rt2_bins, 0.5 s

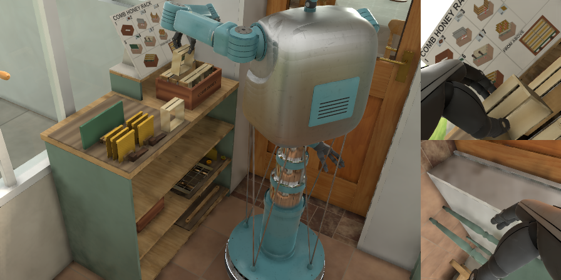R 60 -292 609, -85 -6 -52, 23 -93 -27, 96, tips 15 -12 123, 21 106 124, 4 106 125. L 597 224 1043, 5 13 -99, -82 -56 -11, 41, tips 15 -18 124, 24 -74 125, 7 -75 125. Base. Camera -1067 863 1822, 74 -35 -58, -41 -91 3

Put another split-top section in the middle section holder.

0 128 128 128 128 128 128 0 128 128 128 128 128 128 128 128 128 125 127 122 135 130 128 184 128 128 128 128 128 128 128 128 128 128 128 128
